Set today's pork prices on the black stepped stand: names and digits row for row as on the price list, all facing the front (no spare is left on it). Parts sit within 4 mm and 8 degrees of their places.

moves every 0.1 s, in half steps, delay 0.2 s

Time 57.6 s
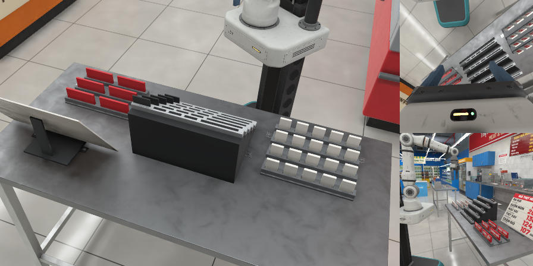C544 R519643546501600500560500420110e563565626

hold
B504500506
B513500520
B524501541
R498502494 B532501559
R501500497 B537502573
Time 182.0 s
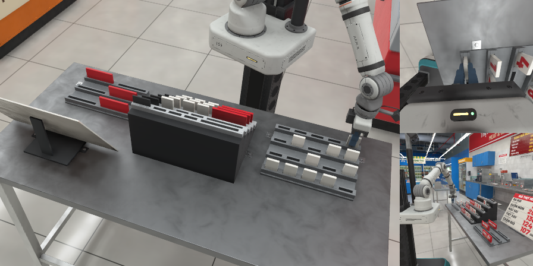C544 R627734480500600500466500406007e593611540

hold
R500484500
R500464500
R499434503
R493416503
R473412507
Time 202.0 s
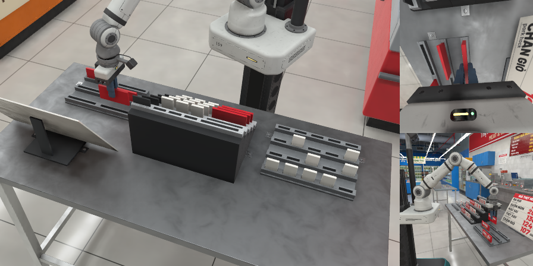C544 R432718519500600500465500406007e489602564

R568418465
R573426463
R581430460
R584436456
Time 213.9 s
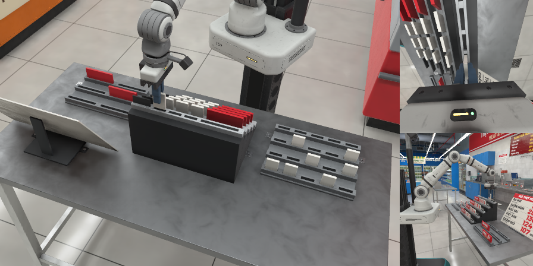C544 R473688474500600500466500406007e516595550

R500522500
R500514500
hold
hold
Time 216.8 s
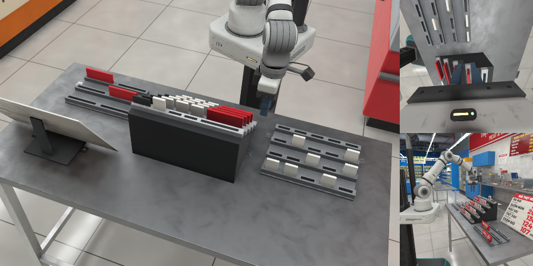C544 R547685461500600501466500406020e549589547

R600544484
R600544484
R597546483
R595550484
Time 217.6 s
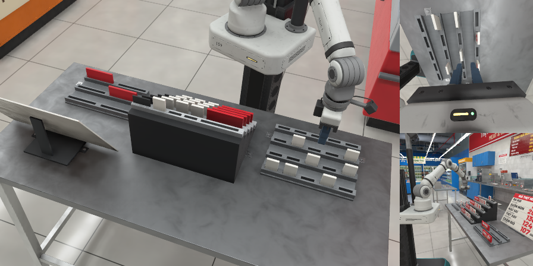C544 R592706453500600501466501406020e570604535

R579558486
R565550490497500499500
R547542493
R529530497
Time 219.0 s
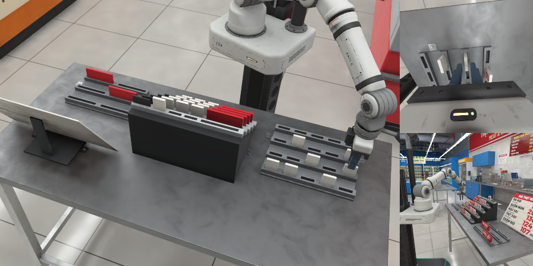C544 R616726449500600500466500406020e585625528

R500530500
R500514500
hold
hold
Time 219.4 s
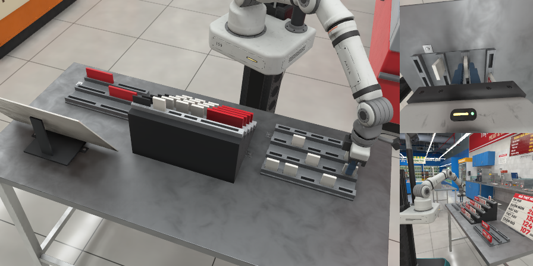C544 R616733449500600500467500406014e586629526

R501500502500500500486
hold
hold
hold
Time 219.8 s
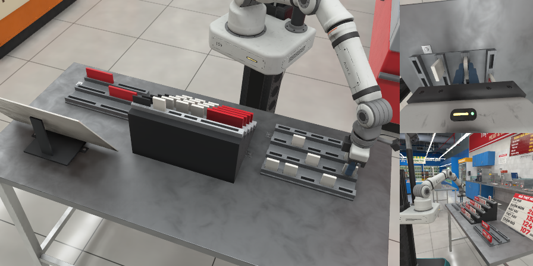C544 R616734449500600500467500406008e586630526

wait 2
R500484500
R498464501
R498434501
R494412500
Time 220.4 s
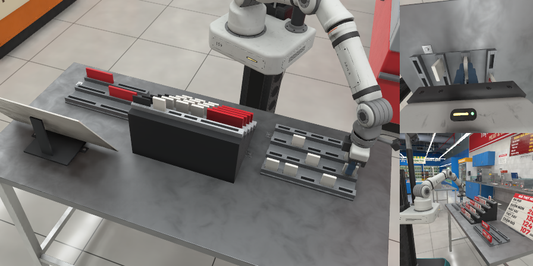C544 R616733449500600500467500406007e586629526

R474404505
R450410510
R431422512
R418432512
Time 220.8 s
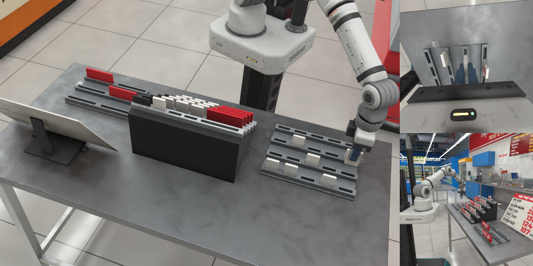C544 R615719449500600499467499406007e583619530

R410442514
R406448513
R404454514
R402458515
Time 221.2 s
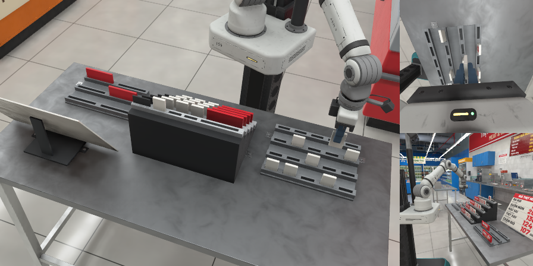C544 R597701452500600499467499406007e573605536

R400460516
R400464516
R400468514
R398470515
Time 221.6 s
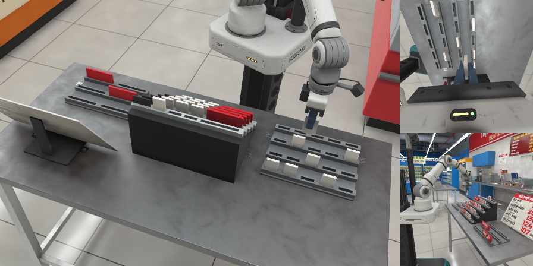C544 R576692456500600499467500406007e562596541

R398472515
R398474515
R396478515
R396480515
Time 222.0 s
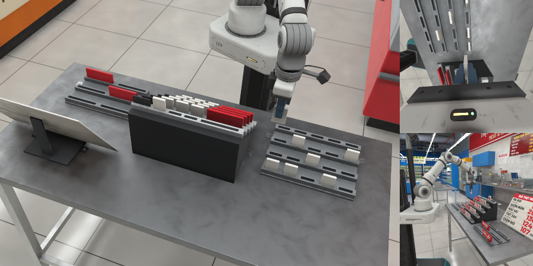C544 R554685459500600499467500406007e552590546

R396482515501502502500
R396484515
R394488516
R394492516
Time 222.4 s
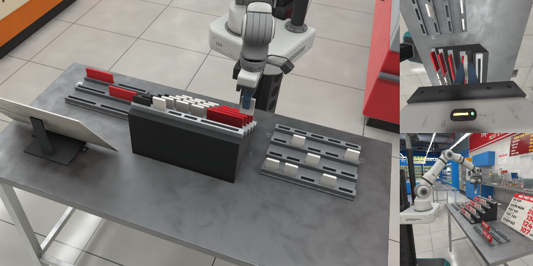C544 R531681462500600500466500406007e542588549

R394496516
R396500515
R400508514
R408514513
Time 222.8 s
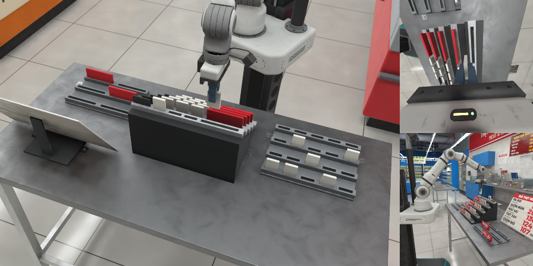C544 R508679466500600500466500406007e533588551

R427520511
R445524508
R469522504
R486520502
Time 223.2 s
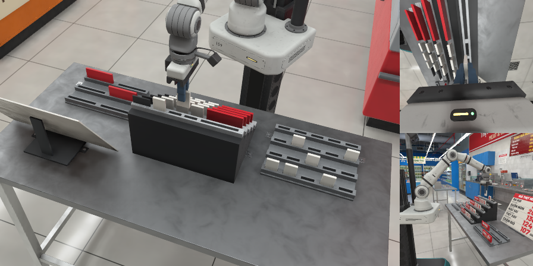C544 R489682469500600500466500406007e524591550

R496512502
R500508500
hold
hold
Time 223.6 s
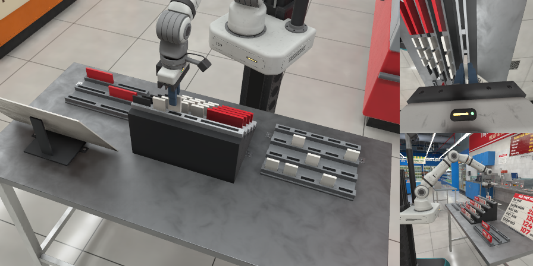C544 R484686470500600500466500406007e521593549

hold
R501506502
R500512500
R500518500
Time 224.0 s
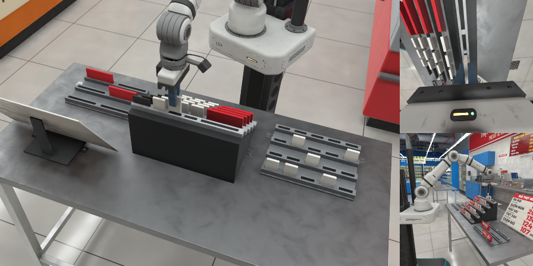C544 R484687469500600500466500406007e521593549

R500518500
R500520500
R500520500
R500514500
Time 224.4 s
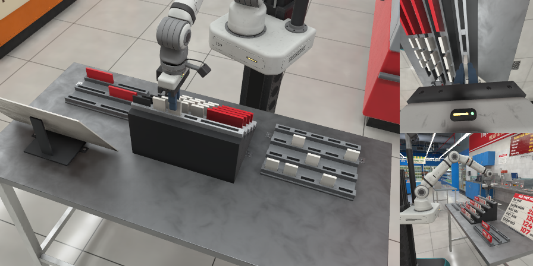C544 R484690469500600500466500406007e521594548

hold
hold
R502500499500500500513
hold
hold
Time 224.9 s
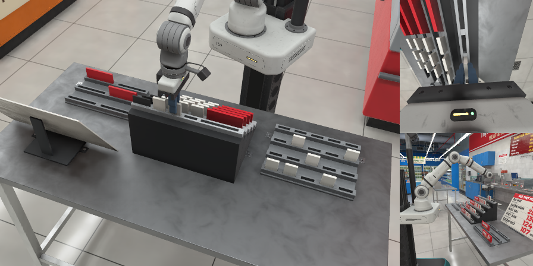C544 R484693469500600500466500406007e520595547

hold
hold
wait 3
R501482502
R503462501
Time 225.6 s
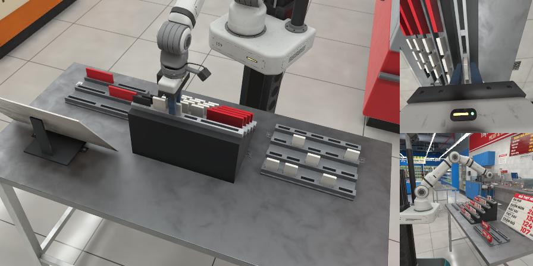C544 R484693469500600500466500406020e521595547

R513442501
R532436499
R566454498
R595478499
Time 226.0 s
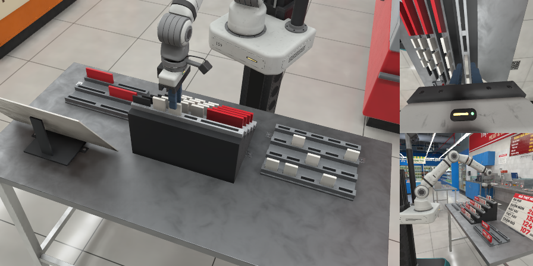C544 R485686469500600500466500406020e522593549

R610500497
R611512497
R611522497
R610526497
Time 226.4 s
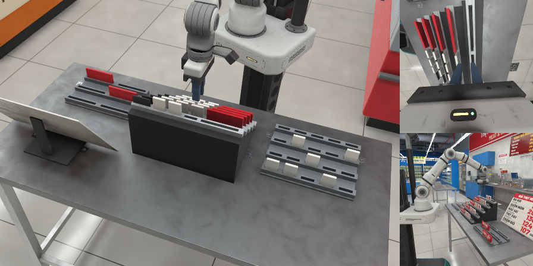C544 R504680469500600500466500406020e531587552

R610528497
R610530497
R608534498
R607534496
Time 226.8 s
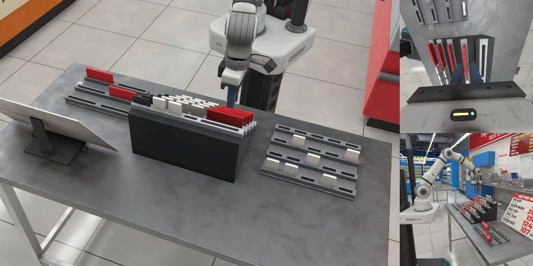C544 R527685468499600500466500406020e541586552

R607536496
R607538496
R607538496
R607538496
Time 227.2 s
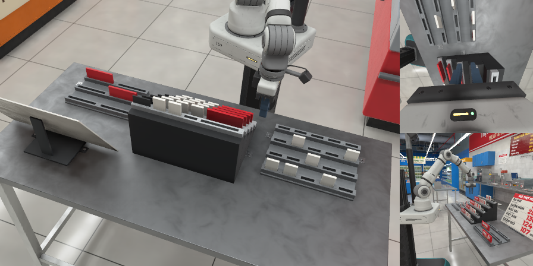C544 R551693467499600500466500406020e551588549

R605540497
R605542497
R605542497
R605542497
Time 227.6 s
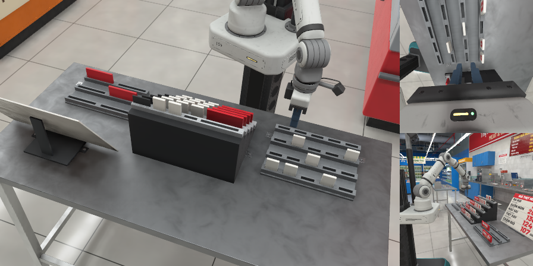C544 R574701466499600500466500406020e562592545

R603544498
R603544498
R601544497499500498500
R592544496
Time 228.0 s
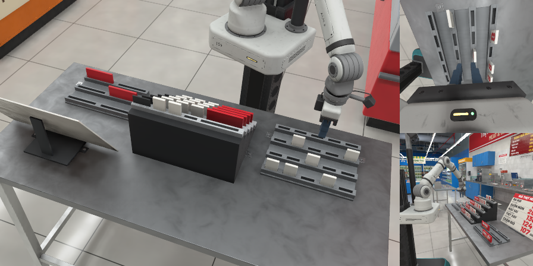C544 R594709465499600500466500406020e574600540

R575542497
R558536499
R539526499
R519518499
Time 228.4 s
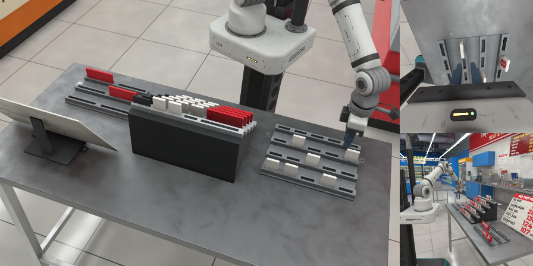C544 R616720465499600500466500406020e585610536

R506512500
R503508501
hold
R500500500
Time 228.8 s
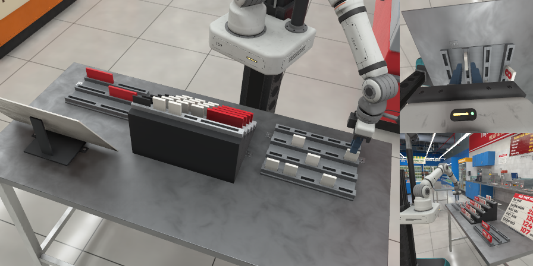C544 R621725465500600500466500406020e588614535

hold
hold
R500522500
R500540500500498500494
R500542500
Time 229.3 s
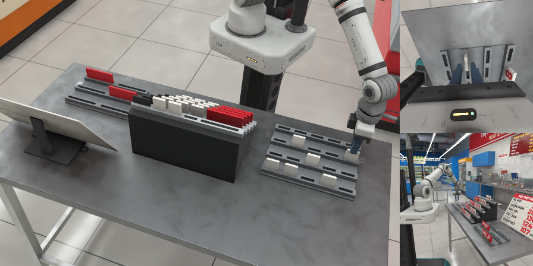C544 R621726464500600500466500406020e588614535

R500530500
R500516500
hold
hold
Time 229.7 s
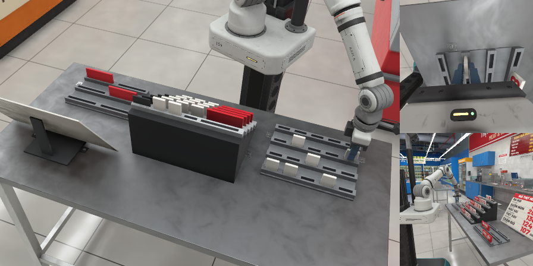C544 R621734465500600500467500406014e589619533

R500498500500500500486
hold
hold
hold
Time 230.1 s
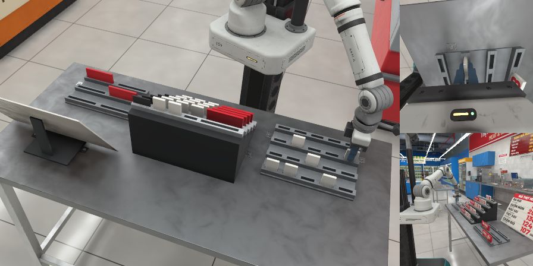C544 R621734464500600500467500406008e589619533

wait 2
R500484500
R498462501
R498432501
R494412500
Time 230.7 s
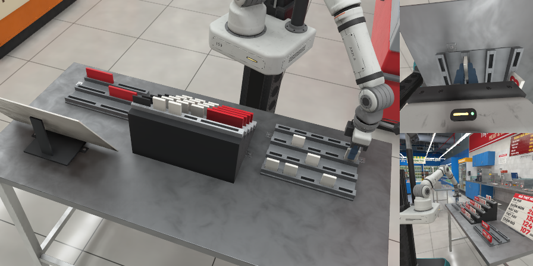C544 R622732464500600500467500406007e589619533

R473404503
R447410503
R426422500
R415434499
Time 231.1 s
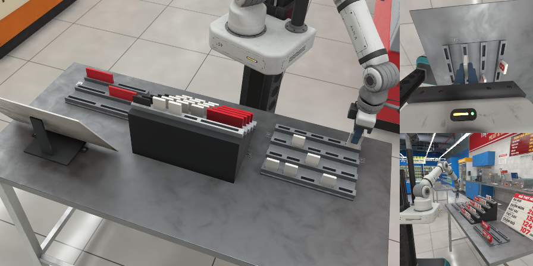C544 R618713465500600500467500406007e586609538

R407444500
R403452502
R400456500
R398460499
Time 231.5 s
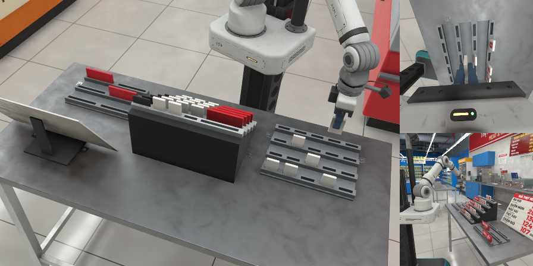C544 R599700465500600500467500406007e575597543

R396464500
R396468500
R396472500
R394474501
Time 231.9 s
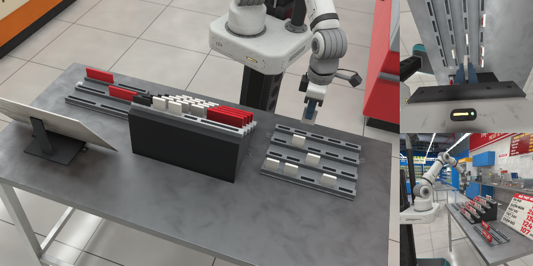C544 R580692465500600500467500406007e564591547

R394478501
R393478499
R393482499501502502500
R393484499
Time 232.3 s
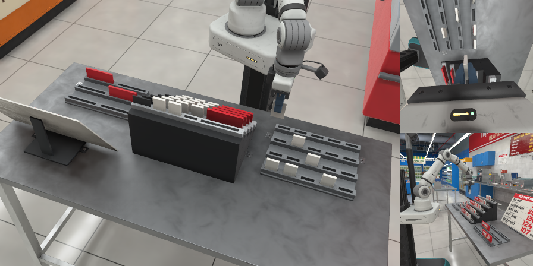C544 R557687465500600500467500406007e553587550

R392488500
R392490500
R392492500
R393496499
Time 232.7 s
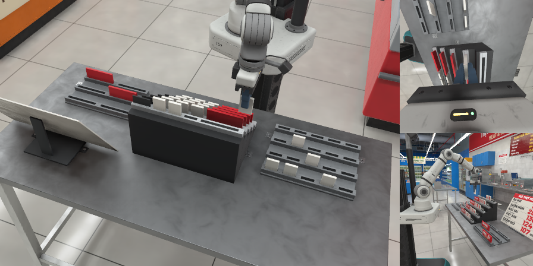C544 R534683465500600500466500406007e544587550

R396502500
R403504502
R420508501
R439512500
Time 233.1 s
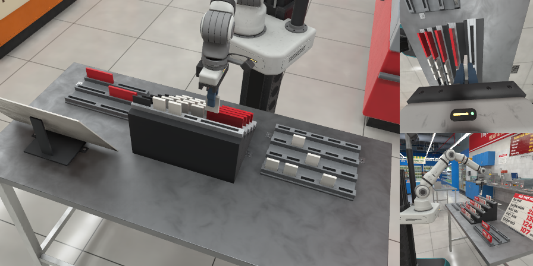C544 R508683465500600500466500406007e534589549

R461514499
R480512500
R493508499
R498506501
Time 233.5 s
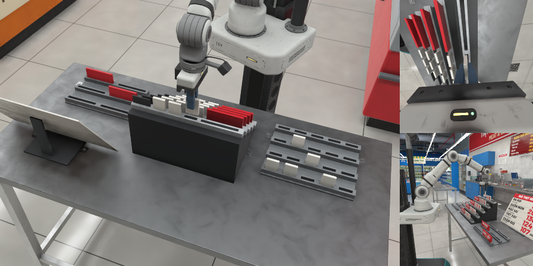C544 R496685465500600500466500406007e527592547

hold
hold
R500500500
hold
hold
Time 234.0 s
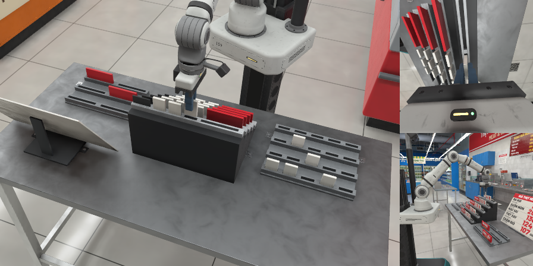C544 R495687465500600500466500406007e526593547

R502506499
R502512499
R500516500
R500518500
R501520502
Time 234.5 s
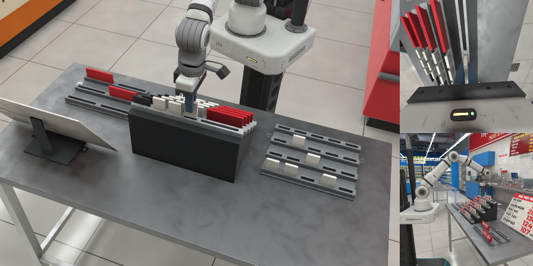C544 R496688465500600500466500406007e526593546

R501520502
R500512500
R500504500
hold
